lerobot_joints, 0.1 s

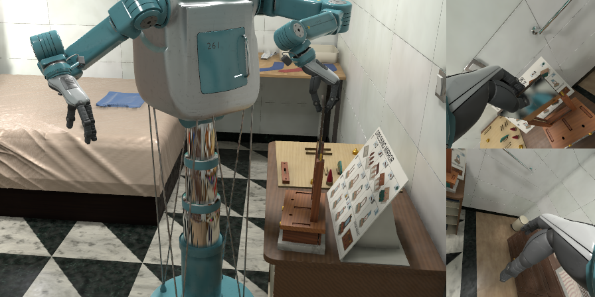R joints -43 33 72 123 76 -84 -21, 189 -540 395, -1 1 -100, 100 -1 -1, 96, tips 15 -12 123, 21 106 124, 4 106 125. L joints 86 13 -94 97 52 -105 119, 473 57 405, 1 0 -100, -79 -61 -1, 2, tips 15 -37 124, 24 -54 125, 6 -53 125. Torso joints 552. Base. Camera 1310 -1065 832, -69 62 -38, 66 75 1
{"right_j1.pos": -42.8, "right_j2.pos": 32.7, "right_j3.pos": 71.7, "right_j4.pos": 123.2, "right_j5.pos": 75.9, "right_j6.pos": -83.8, "right_j7.pos": -21.3, "right_grip.pos": 100, "right_thumb_x.pos": 15.0, "right_thumb_y.pos": -12.0, "right_thumb_z.pos": 123.1, "right_index_x.pos": 21.2, "right_index_y.pos": 105.7, "right_index_z.pos": 124.2, "right_middle_x.pos": 4.0, "right_middle_y.pos": 106.3, "right_middle_z.pos": 125.3, "left_j1.pos": 85.7, "left_j2.pos": 12.5, "left_j3.pos": -94.2, "left_j4.pos": 96.6, "left_j5.pos": 52.3, "left_j6.pos": -104.8, "left_j7.pos": 119.5, "left_grip.pos": 2, "left_thumb_x.pos": 15.2, "left_thumb_y.pos": -36.9, "left_thumb_z.pos": 124.1, "left_index_x.pos": 23.9, "left_index_y.pos": -53.6, "left_index_z.pos": 125.2, "left_middle_x.pos": 5.9, "left_middle_y.pos": -53.2, "left_middle_z.pos": 125.1, "t1.pos": 552.2, "forward.pos": 0.0, "left.pos": 0.0, "turn_left.pos": 0.0}

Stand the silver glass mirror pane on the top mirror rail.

{"right_j1.pos": -42.8, "right_j2.pos": 32.7, "right_j3.pos": 71.7, "right_j4.pos": 123.3, "right_j5.pos": 75.9, "right_j6.pos": -83.8, "right_j7.pos": -21.3, "right_grip.pos": 100, "right_thumb_x.pos": 15.0, "right_thumb_y.pos": -12.0, "right_thumb_z.pos": 123.1, "right_index_x.pos": 21.2, "right_index_y.pos": 105.6, "right_index_z.pos": 124.3, "right_middle_x.pos": 4.0, "right_middle_y.pos": 106.3, "right_middle_z.pos": 125.3, "left_j1.pos": 85.3, "left_j2.pos": 14.0, "left_j3.pos": -94.0, "left_j4.pos": 97.9, "left_j5.pos": 51.8, "left_j6.pos": -104.0, "left_j7.pos": 119.9, "left_grip.pos": 0, "left_thumb_x.pos": 15.5, "left_thumb_y.pos": -47.6, "left_thumb_z.pos": 120.8, "left_index_x.pos": 22.7, "left_index_y.pos": -48.7, "left_index_z.pos": 123.4, "left_middle_x.pos": 5.5, "left_middle_y.pos": -47.4, "left_middle_z.pos": 122.2, "t1.pos": 552.2, "forward.pos": 0.1, "left.pos": -0.1, "turn_left.pos": 0.0}
